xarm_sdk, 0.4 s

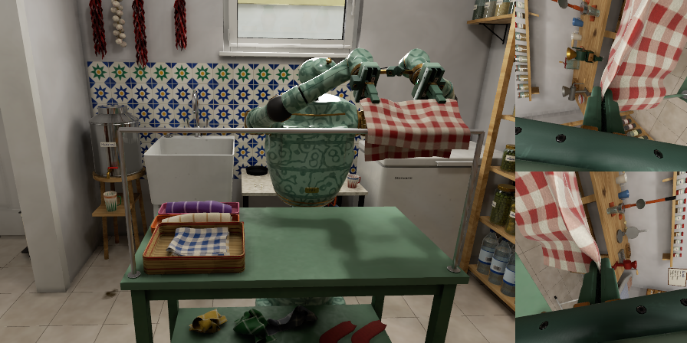R 623 56 488, 88 -1 -47, 47 0 88, 3. L 618 243 488, 88 1 -48, -48 0 -88, 2. Base. Camera 1604 -314 596, -95 5 -30, 5 100 2
right.set_servo_cartesian([623.0, 55.6, 487.6, 118.1, 0.4, 89.3])
right.set_gripper_position(20)
left.set_servo_cartesian([618.1, 243.1, 488.1, -118.4, 0.4, -89.8])
left.set_gripper_position(18)
base.move(0.0, 0.0, 0.0)

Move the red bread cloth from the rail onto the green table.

right.set_servo_cartesian([587.6, 55.6, 495.3, 119.8, 0.3, 89.4])
right.set_gripper_position(26)
left.set_servo_cartesian([581.8, 243.7, 495.9, -120.2, 0.3, -89.3])
left.set_gripper_position(25)
base.move(0.0, -0.1, 0.0)
